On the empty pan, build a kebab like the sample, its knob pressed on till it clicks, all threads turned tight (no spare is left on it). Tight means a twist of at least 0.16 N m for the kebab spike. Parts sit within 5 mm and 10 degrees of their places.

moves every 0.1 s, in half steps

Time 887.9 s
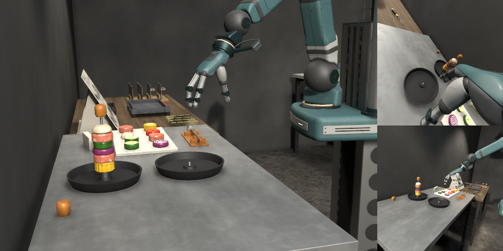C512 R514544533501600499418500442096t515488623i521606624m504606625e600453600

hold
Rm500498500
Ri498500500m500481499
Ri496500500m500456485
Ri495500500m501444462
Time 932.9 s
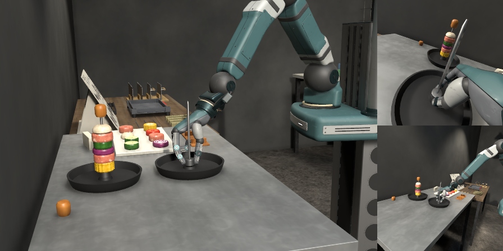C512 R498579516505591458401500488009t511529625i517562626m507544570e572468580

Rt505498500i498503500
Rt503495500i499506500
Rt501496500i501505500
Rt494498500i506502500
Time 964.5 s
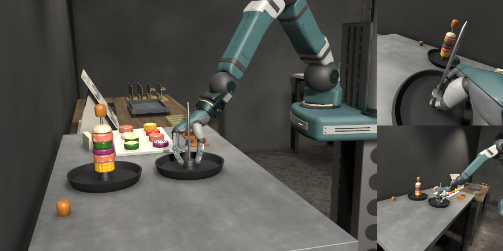C512 R498579515505591458401500488016t515525625i515568625m507544570e572468580

hold
hold
Rm500500501
Ri500501500m499500502
hold
Rt500507499i500496500m499499503
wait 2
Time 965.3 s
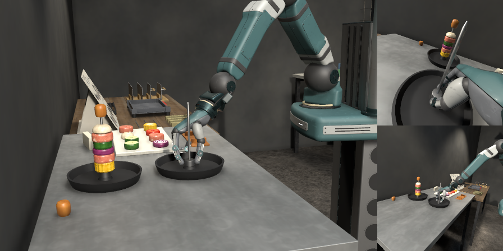C512 R498580515505591458401500488013t515527625i515566625m506543573e572469580

Rt500500499i500495500
Ri500495500
Rt500502500i500499500
Rt501507499i501497499m500500499
Rt501512498i501493498m501500497
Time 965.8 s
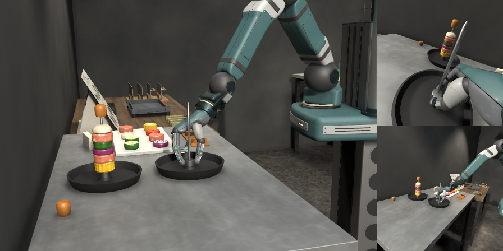C512 R498580515505591458401500488012t515527624i516564626m506543574e572469580

Rt501513497i501491497
Rt501511497m500500497
Rt501512497i501490497m500500497
Rm500500497
Rm500500497
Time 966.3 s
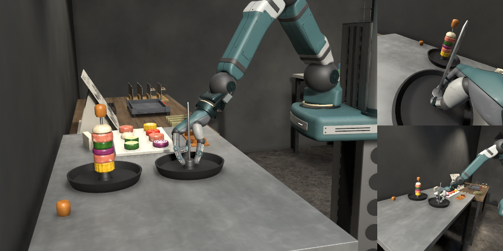C512 R498580515505591458401500488010t515529624i515563625m507543569e572469580

hold
Rm500500497
hold
hold
Rm500501498
hold
hold
Rm500501498
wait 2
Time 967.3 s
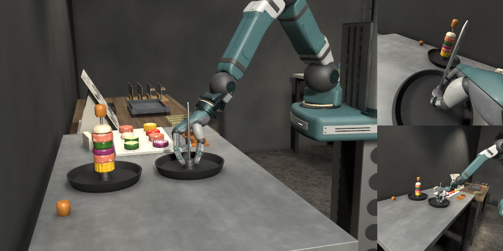C512 R498580515505591458401500488011t515528624i515563625m507545562e572469580

Rt501509498i501491498m500500501
Rt500499500i500501500m500499503
Rt500495500i501505500
Rt496496500i505504500m500500503
Rt490500500i510500500m500500503
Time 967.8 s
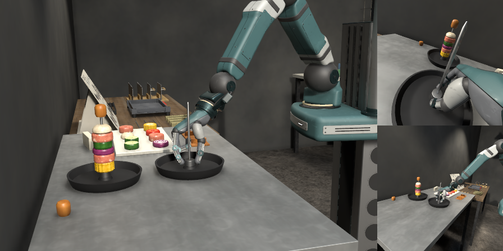C512 R498579515505591458401500488016t513524625i518567625m507544566e572469580

Rt485505500i513495500
Rt487508500i512493500m500500502
Rt494509499i505492499
Rt504511499i498490498m500500501
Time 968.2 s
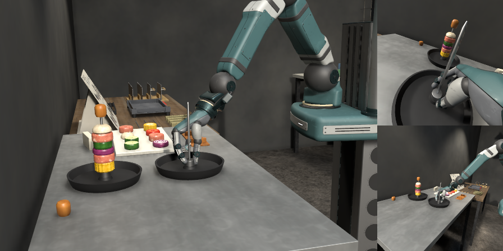C512 R498580515505591458401500488005t499531624i531559625m507544568e572469580

Rt509512499i493488497m500500501
Rt512509500
Ri494492497m500500501
Rt511507499
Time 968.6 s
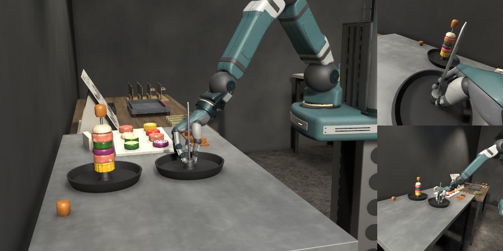C512 R498579516505591458401500488003t502533625i527558626m507544569e572468580

Rt511508498i494492496
Rt512508498i494492496
Rt513509497i493491496
Rt513510497i494491496
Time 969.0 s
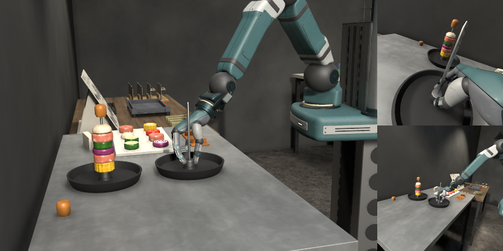C512 R498580515505591458401500488008t507530625i521562625m507544569e572469580

Rt513511497i495490497
hold
Rt506500500i497501500
Rt504497500i498503500
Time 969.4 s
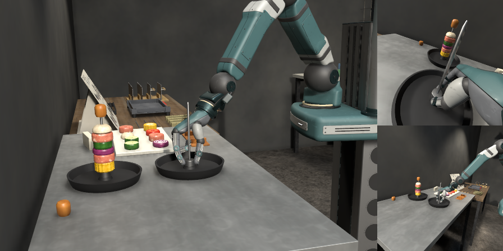C512 R498580515505591458401500488011t514528625i516563626m507544569e572469580

Rt504495500i499505500
Rt499497499i501504499
Rt492499500i507501500
Rt486504500i513497500
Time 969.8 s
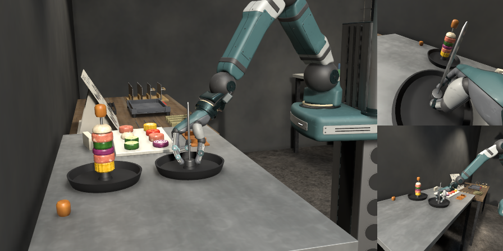C512 R498580515505591458401500488016t511524625i519567625m507544569e572469580

Rt484507500i514493500m500500501
Rt490509500i509492500
Rt499510500i501491499
Rt508512499i495489497
